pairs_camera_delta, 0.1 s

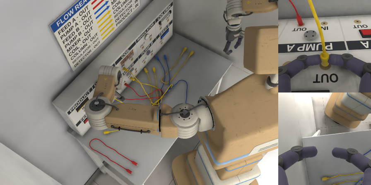R 463 -207 1414, 23 61 76, -73 62 -29, 22, tips 0 -20 130, 0 19 130. L -165 3 1426, -27 22 94, -62 71 -35, 7, tips 0 12 130, 0 -11 130. Base. Camera 1390, -9 -50 -86

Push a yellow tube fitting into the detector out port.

R: position x=+0 y=+0 z=+0 grip=+1 thumb thumb_x=+0 thumb_y=+0 thumb_z=+0 index index_x=+0 index_y=+1 index_z=+0 | L: position x=-2 y=-2 z=+0 rotation rx=+0.1 ry=-0.2 rz=-0.1 grip=-7 thumb thumb_x=+0 thumb_y=-20 thumb_z=-15 index index_x=+0 index_y=+30 index_z=-26 | base forward=+0 left=+0 turn_left=+0.0
